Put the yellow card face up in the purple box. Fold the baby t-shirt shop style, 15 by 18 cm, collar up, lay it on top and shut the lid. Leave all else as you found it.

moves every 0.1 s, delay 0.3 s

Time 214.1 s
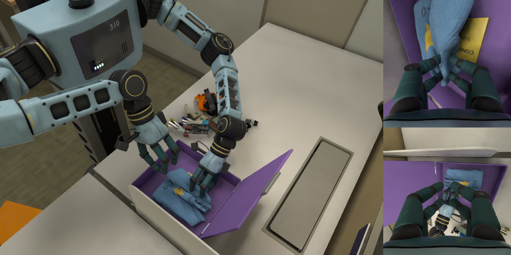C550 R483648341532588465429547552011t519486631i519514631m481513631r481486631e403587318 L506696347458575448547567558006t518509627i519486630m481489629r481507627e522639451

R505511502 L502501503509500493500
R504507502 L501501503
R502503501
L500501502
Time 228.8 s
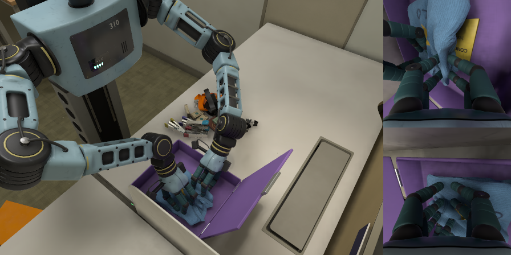C550 R494695335532588465429547552012t519486631i519514631m481514631r481486631e419609320 L508696349463580454550560563006t519507629i519485633m481488633r481507630e523636450

L503501504513500489500m500544464
L502501504513500490500t500473482r500460467
R499502500 L502501505513500490500
L503501505512500490500
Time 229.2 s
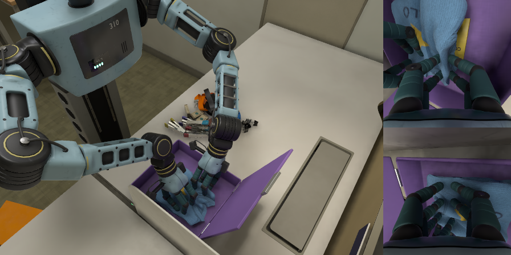C550 R494695335532588465429547552012t519486631i519514631m481514631r481486631e419609320 L509696350473590466556543570006t519507630i519485633m481488632r481508631e523631444

L503501505511500491500
L502501503508500494500
hold
Rm500512503
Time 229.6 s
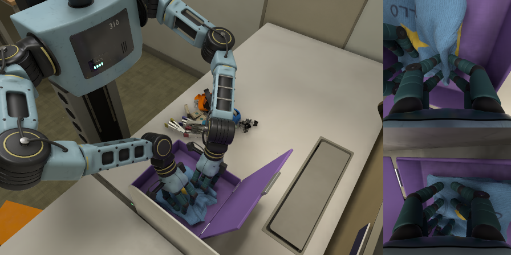C550 R494695335532588465429547552012t519486631i519514631m481514631r481486631e419609320 L510696352484597479560526575006t519507630i519485632m481489632r481508631e521627439

hold
hold
hold
hold
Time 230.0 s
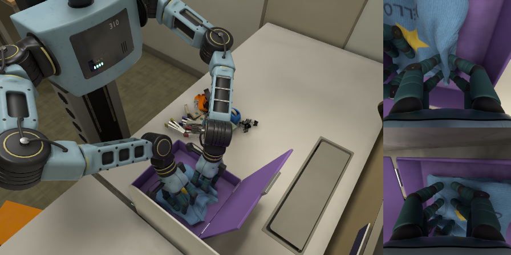C550 R494695335532588465429547552012t519486631i519514631m481514631r481486631e419609320 L511696352488598485561520577006t519507630i519486632m481489632r481509631e520625436

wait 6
Rm500511503
hold
Lt499475484i500543468m500541468r500461469
L500500502501500499500t499487492i500530482m500527482r500476483
L500499503503500497500t500506500i500505496m500502496r500500497
L501498503504500496500t500514501i500492499m500488499r500513500
L500498503505500496500t500514501i500489499m500486500r500515500
L500498502505500497500t500512501i500489500m500487501r500515501
L501498502505500497500t500504501i500492500m500494501r500506501
L501498502505500497500i500498500m500499500r500501500
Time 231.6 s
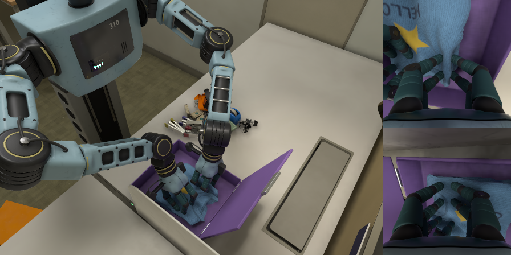C550 R494695335532588465429547552012t519486631i519514631m481514631r481486631e419609320 L511696353490599487561516577014t519515630i519485631m481487630r481513630e519625435

L501498502504500497500t500496499i500505499m500505499r500494499
L500499502t500490497i500517496m500516496r500484496
Lt500499500i500502500m500501500r500499500
Li500497501r500504501
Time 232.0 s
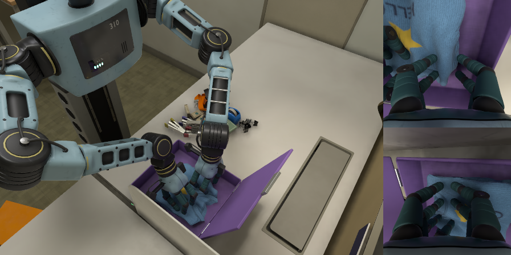C550 R494695335532588465429547552012t519486631i519514631m481514631r481486631e419609320 L512695354494600493562509578035t519525632i519474631m481475631r481525631e518623432

L500499501i500493502m500493502
Rm500510503 L500496502
L501493502
L501492503
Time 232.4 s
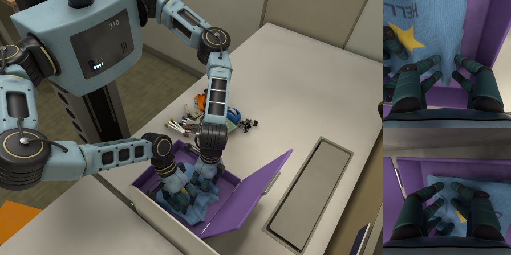C550 R494695335532588465429547552012t519486631i519514631m481514631r481486631e419609320 L512695354496600495562506578025t519521631i519480630m481481630r481519630e517623431

L501491502
L500489501
L499487500
L499487500
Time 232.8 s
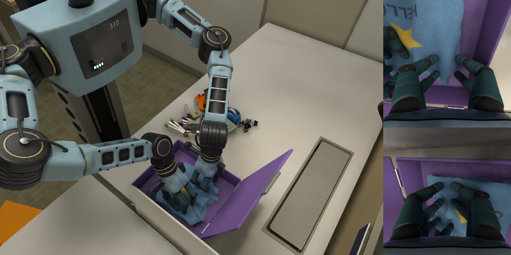C550 R494695335532588465429547552012t519486631i519514631m481514631r481486631e419609320 L512694354496600495562507578030t519523631i519477631m481477631r481523631e518622432

L499488500
hold
hold
hold
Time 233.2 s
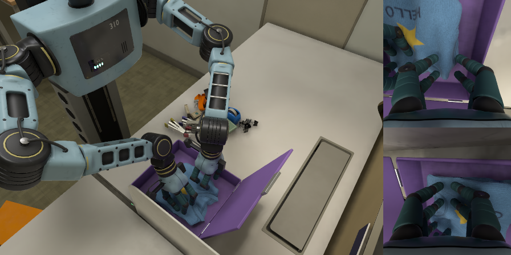C550 R494695335532588465429547552012t519486631i519514631m481514631r481486631e419609320 L512690354496600495562507578030t519523631i519477631m481477631r481523631e519620432

hold
R499496501 L500492502t500508500i500493500m500492500r500508500
R500491501499501501500 L500485503
R500486501m500510502 L500480503
R500482502t500496500i500504500m500511501r500496500 L500478504
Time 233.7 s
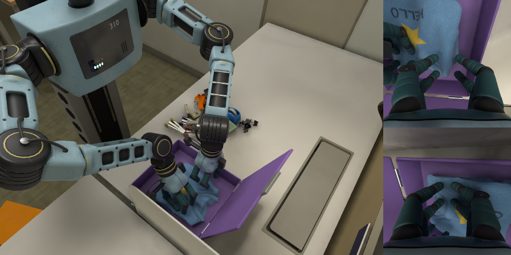C550 R494695335532588465429547552012t519486631i519514631m481514631r481486631e419609320 L512688354496600495562507578030t519523631i519477631m481477631r481523631e519619432

R502473502499500500500m500508500 L499477504
R503465502m500498499 L500477505t500503500i500497500m500497500r500503500
R505458502m500493498e498479500 L502478514501501499500
R505457502t500499500m500492498e497478500 L506477524502500498500
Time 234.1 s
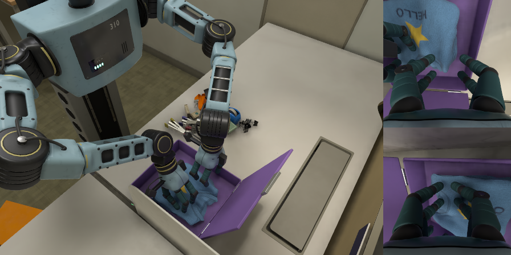C550 R494691335531588464429546553013t519486631i519515631m481523633r481485631e419607319 L512682355496600495562506578044t519530631i519470631m481470631r481530631e520617433

R506456502e498479501 L507476532502500498500
R506456502t500494500i500505500m500503499r500494500e497481501 L508476535502500498500
R510455500499500498500t500490500i500510500m500509500r500490500e498481502 L507476535502500499500
R515454498499500496500 L507477534503500499500
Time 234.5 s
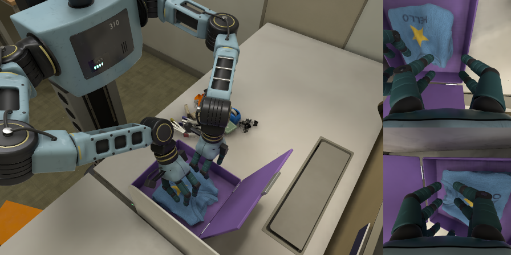C550 R496678335531588464429547552020t519482631i519518631m481521632r481482631e418601319 L513674358497600496562505578049t519533631i519468631m481468631r481532631e524613437

R519453496499500494500r500494500 L506481531
R520453496500500494500 L506487529
R521453496500499494500 L506491527
R521452496500500494500 L505493525
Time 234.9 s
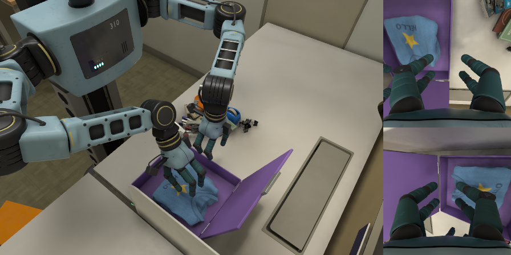C550 R499663335533587464430549552036t519474631i519525632m481526631r481475631e416594320 L516666370499600497562503578049t519533631i519468631m481467631r481533631e529609447

R520452496499500493500 L504493525
R520453495499500493500t500497500i500503500m500503500r500497500e504483507 L504493525
R521457494e508486508 L504492525
R522461493e512487510 L504493523
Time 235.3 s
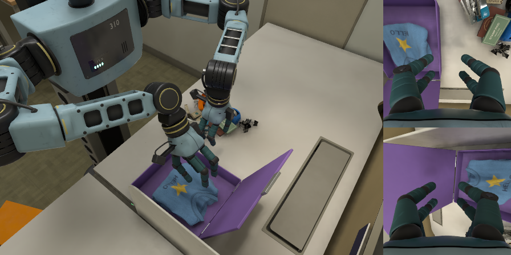C550 R507647333539585464433553552040t519472631i519528631m481528631r481472631e417589321 L518662379499600499562502578049t519533631i519468631m481467631r481533631e533607455

R522464492 L503495516
R523465492
R523465492 L500499503
R521468492
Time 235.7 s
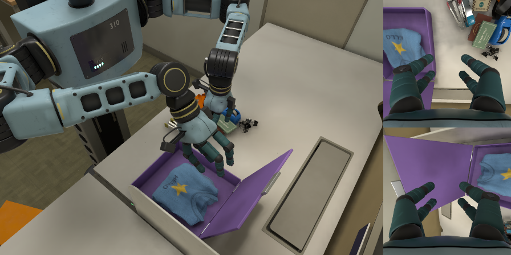C550 R514632331544582463436557551044t519470631i519530631m481530631r481470631e419584323 L520660387499600499562502578049t519533631i519468631m481467631r481533631e534606463

R514477495 L499499501
hold
hold
hold
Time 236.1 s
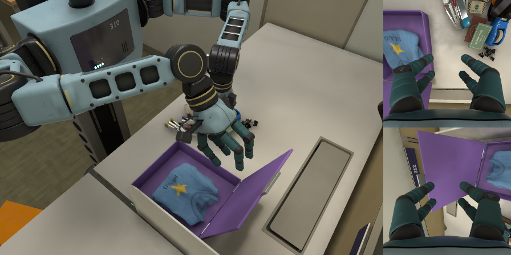C550 R522620328544582463436557551045t519469631i519531631m481530631r481470631e424581327 L520660389499600499562501578049t519533631i519468631m481467631r481533631e535606465

hold
hold
hold
R499500500
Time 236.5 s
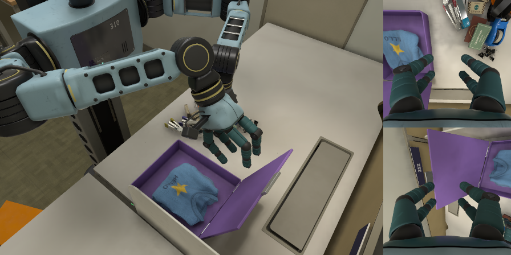C550 R524617327544582463436557551045t519469631i519531631m481530631r481470631e426580329 L520659390499600499562501578049t519533631i519468631m481467631r481533631e535606465

R498500499
hold
hold
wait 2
L492503491t500504500i500495500m500495500r500505500
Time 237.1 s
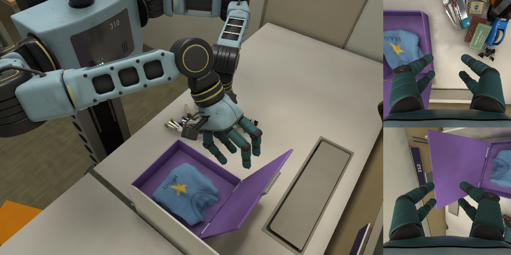C550 R524617327544582463436558551045t519469631i519531631m481530631r481470631e426580328 L520659389499600499562501578049t519533631i519468631m481467631r481533631e535606465

L484506481
L478509473500500499500
L476509471t500502500
L476510471500501499500
L476510472
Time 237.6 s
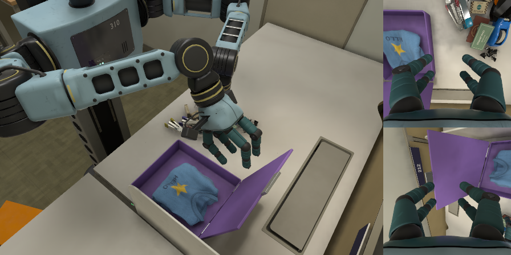C550 R524617327544582463436558551045t519469631i519531631m481530631r481470631e426580328 L518660387499600499562501578055t519536631i519465631m481464631r481536631e534606462

L476510472
L476510472500500500500
L477511472
L477513473
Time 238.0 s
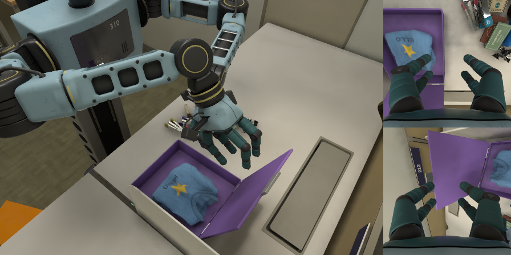C550 R524617327544582463436557551045t519469631i519531631m481530631r481470631e426580328 L510664377500600500563500578059t519538631i519463631m481463631r481537631e531608451

L478515474
L478516474
L478516474
L478515474
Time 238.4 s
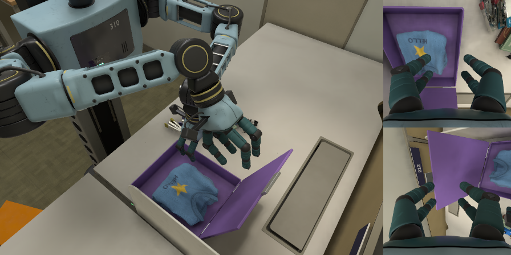C550 R524617327544582463436557551045t519469631i519531631m481530631r481470631e426580328 L503668367500600501563500578059t519538631i519463631m481463631r481537631e526610440

L478516474
L479516476
L483519481
L489522488
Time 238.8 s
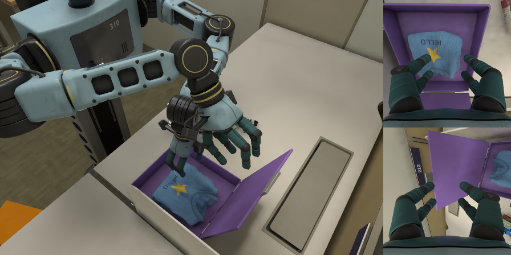C550 R524617327544582463436557551045t519469631i519531631m481530631r481470631e426580328 L495674358500600501563500578059t519538631i519463631m481463631r481537631e518613430

L493525493
L495525495
L494525495
L495524496
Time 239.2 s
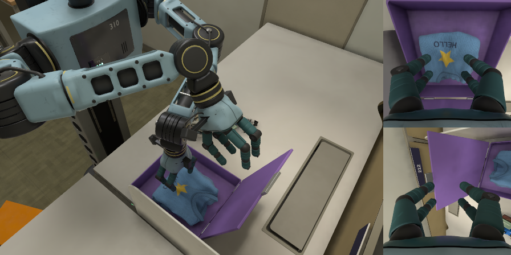C550 R524617326544582463436558551045t519469631i519531631m481530631r481470631e426580328 L489680350500600501563500578059t519538631i519463631m481463631r481537631e511616423

L496517497
hold
L499502501
R500499502
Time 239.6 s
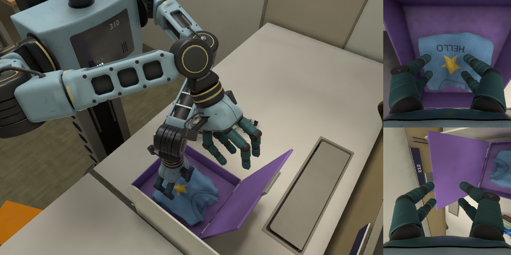C550 R524617327544582463436557551045t519469631i519531631m481530631r481470631e426580328 L487689348500600500563500578059t519538631i519463631m481463631r481537631e507620421

hold
hold
L500500501
L500502501
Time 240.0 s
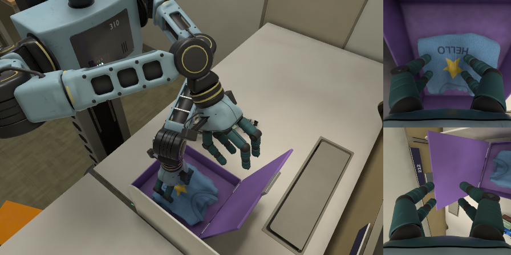C550 R524617327544582463436558551045t519469631i519531631m481530631r481470631e426580328 L487691348500600500563500578059t519538631i519463631m481463631r481537631e506621420

L500504501
L500505501
L500505501
L500505501
L499505502
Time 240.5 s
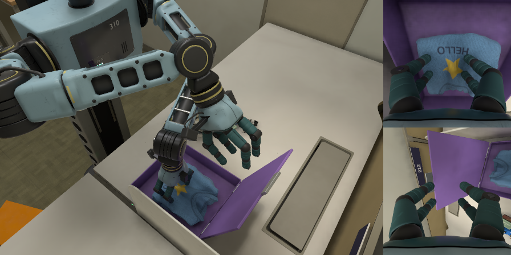C550 R524617327544582463436558551045t519469631i519531631m481530631r481470631e426580328 L487692348500600500563500578059t519538631i519463631m481463631r481537631e506622420

L499505502
L500505502
L500504501
L500504501
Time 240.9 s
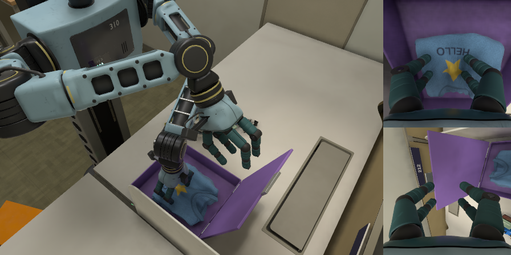C550 R524617327544582463436558551045t519469631i519531631m481530631r481470631e426580328 L487694347500600500563500578059t519538631i519463631m481463631r481537631e505623420

L500505501
L500505501
L500505501
L500506501
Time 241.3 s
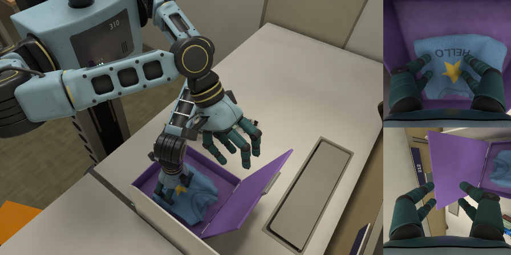C550 R524617327544582463436558551045t519469631i519531631m481530631r481470631e426580328 L487696348500600500563500578059t519538631i519463631m481463631r481537631e505623420

L500499501
hold
hold
hold
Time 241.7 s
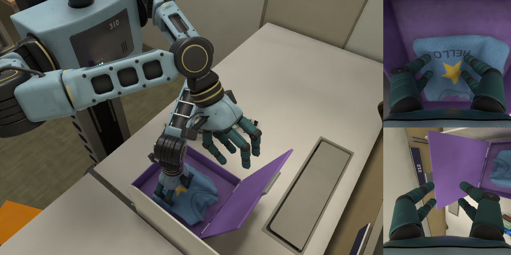C550 R524617327544582463436558551045t519469631i519531631m481530631r481470631e426580328 L487697347500600500563500578059t519538631i519463631m481463631r481538631e504624420

Lt499499499
hold
L500500502t500497500i500504500m500504500r500495500
L500500503t500488499i500518497m500518497r500482497
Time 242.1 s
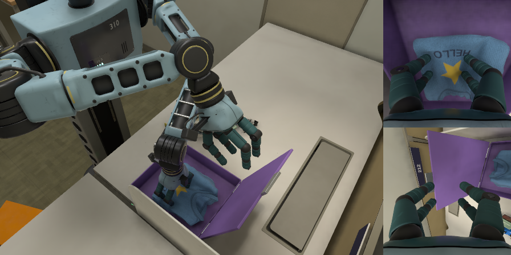C550 R524617327544582463436557551045t519469631i519531631m481530631r481470631e426580329 L487697347500600500563500578059t519538631i519463631m481463631r481538631e504624420

L501501504t500479496i500533491m500533491r500467491
L502501504t500472492i500541484m500541484r500460484
L502500505t500481493i500529487m500529487r500472487
L502500504t500498500i500504499m500506498r500494499
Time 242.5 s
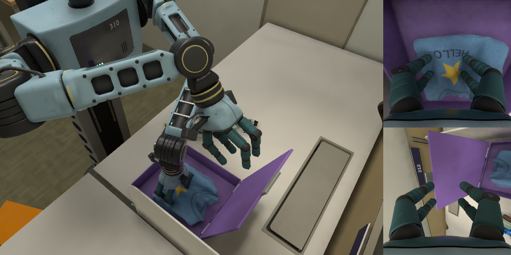C550 R524617327544582463436558551045t519469631i519531631m481530631r481470631e426580329 L487697348500600500563500578051t518534631i519467631m481467631r481533631e504624420

L502499504t500510504i500486506m500490504r500510505
L502500504t500514505i500478507m500482505r500518506
L502500504t500514504i500477506m500481505r500519505
Lt500508501i500480503m500483503r500517502
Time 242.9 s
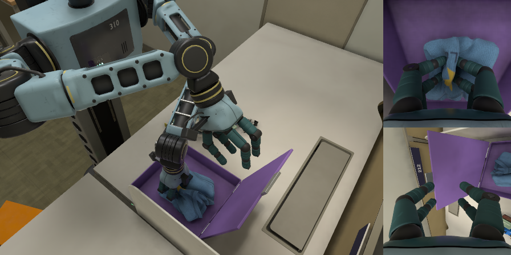C550 R524617327544582463436558551045t519469631i519531631m481530631r481470631e426580328 L488697349500600500563500578006t518515626i519493624m481489626r481511625e506624421

Lt501504500i500485502m500487502r500508501
Li500489501m500490501r500501500
Lm500495500
Lt500494499i500511498m500511498r500490498
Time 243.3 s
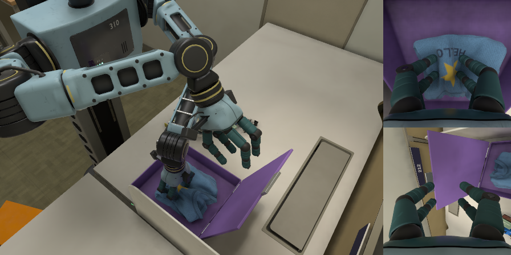C550 R524617327544582463436558551045t519469631i519531631m481530631r481470631e426580329 L489696350500600500563500578041t518530631i519472631m481473631r481529631e507624422

Lt500485497i500527494m500526494r500478494
Lt500477492i500539486m500538486r500466486
Lt500481493i500531488m500531488r500473489
Lt500491498i500513496m500514496r500489497
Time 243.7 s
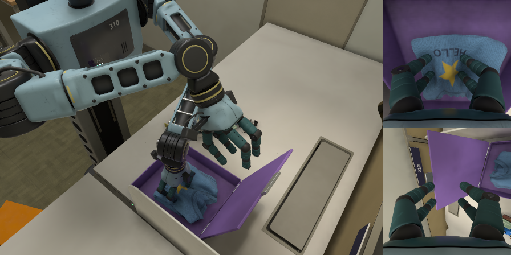C550 R524617327544582463436558551045t519469631i519531631m481530631r481470631e426580329 L489697349500600500563500578048t519529631i519465631m481467631r481529631e507624422

Lt500498502i500502502m500506500r500496501
Lt500500502i500498502m500502501r500499501
Lt500500502i500498502m500501501r500500501
L500499501t500500501i500497502m500500501r500500501
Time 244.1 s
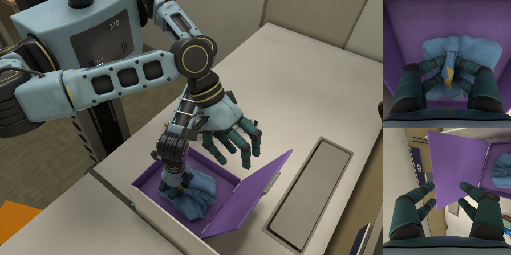C550 R524617327544582463436558551045t519469631i519531631m481530631r481470631e426580329 L489697349500600500563500578006t519513627i519491626m481488627r481512627e507624422

L500496501t500501501i500497502m500499501r500501501
L500493501i500497502m500499501
L499492501m500499501r500501501
L499486502i500498501
L500477502i500498501m500499501
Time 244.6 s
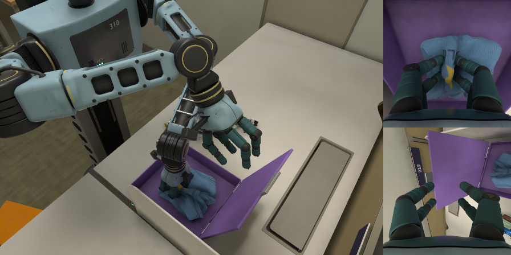C550 R524617327544582463436558551045t519469631i519531631m481530631r481470631e426580328 L489696350500600500563500578011t519514630i519487629m481487629r481514629e507623422

L500468502
L501464502t500501501
L504465508i500499500
L511469518
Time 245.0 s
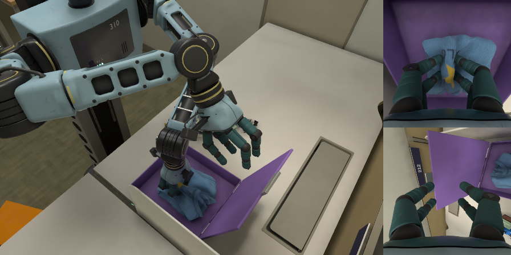C550 R524617327544582463436558551045t519469631i519531631m481530631r481470631e426580328 L489692350500600500563500578014t519515630i519485630m481485630r481516630e508621422

L517473527
L520475533
L522475534
L522475534
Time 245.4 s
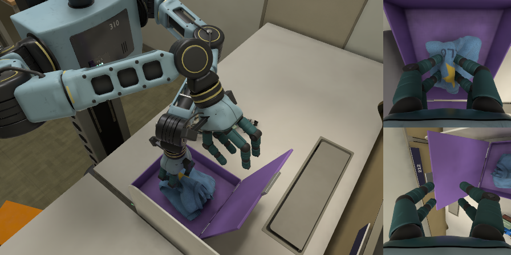C550 R524617327544582463436558551045t519469631i519531631m481530631r481470631e426580328 L490680352500600500563500578016t519516631i519484631m481484631r481516630e513616425

L522477535
L523481538
L524483540
L525485542t499506500i500495500m500494500r500506500
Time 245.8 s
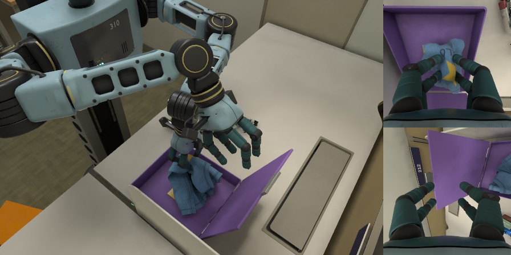C550 R524617327544582463436558551045t519469631i519531631m481530631r481470631e426580328 L497672362500600499563501578017t519516631i519484631m481484631r481516630e522612435

L525486542t499513500i500487500m500487500r500516500
L521488536t500512500
L513492522r500509500
Li500496500m500496500r500502500
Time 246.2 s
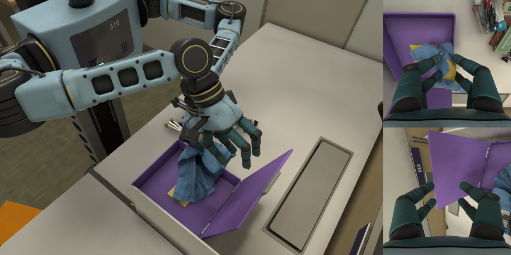C550 R524617327544582463436558551045t519469631i519531631m481530631r481470631e426580328 L506665375500600499563501578019t519517631i519483631m481483631r481517631e530609448

Lt500501500
hold
L499499500500500500500
L499499501
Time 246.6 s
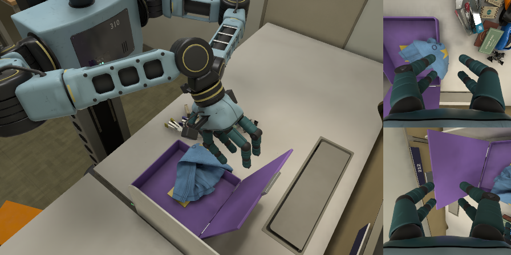C550 R524617327544582463436558551045t519469631i519531631m481530631r481470631e426580328 L511662384500600499563501578042t519529631i519471631m481471631r481530631e533608458

hold
hold
hold
hold
